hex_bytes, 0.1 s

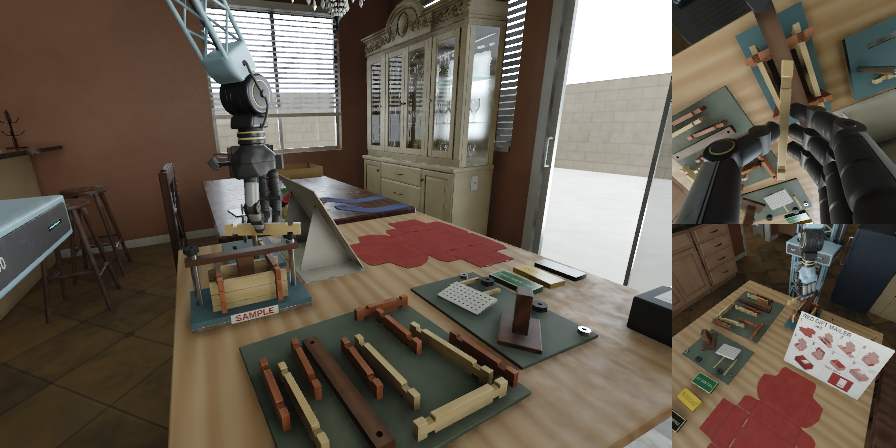R -184 215 762, 1 100 0, 6 0 100, 8, tips 0 -17 176, 30 14 178, 0 14 178, -30 14 178. Base. Camera 439, -1 29 96, 100 4 0

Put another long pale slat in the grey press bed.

8AF8E97F97F98008DCFFF800800800800800800800800800800800800800800800
